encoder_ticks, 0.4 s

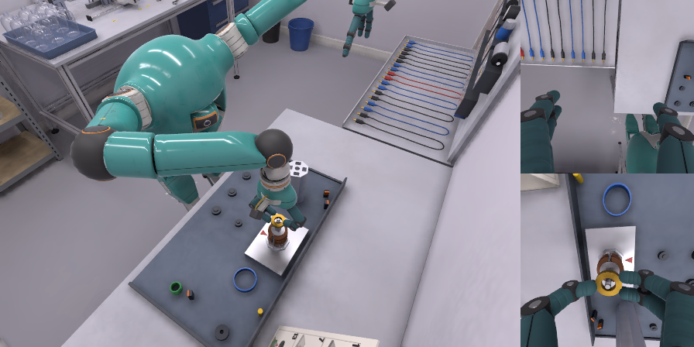R joints 135 71 -102 90 -69 81 42, 569 -239 123, 8 0 -100, -100 -1 -8, 27, tips 0 -21 129, 12 22 130, -12 22 130. L joints 145 84 -88 81 -66 115 -58, 485 348 301, 0 0 -100, 0 -100 0, 126, tips 0 75 145, 12 -74 147, -12 -74 147. Torso joints 394. Base. Camera 748 -564 728, -38 54 -76, 83 55 -2
3586,2856,891,3071,1260,2973,2530,27,0,-21,129,12,22,130,-12,22,130,3703,3004,1051,2973,1300,3357,1390,126,0,75,145,12,-74,147,-12,-74,147,394,0,0,2048

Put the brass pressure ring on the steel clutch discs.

3557,2861,887,3097,1236,2932,2545,12,0,-17,127,12,18,128,-12,18,129,3703,3004,1051,2973,1300,3357,1390,126,0,75,145,12,-74,147,-12,-74,147,394,0,0,2048
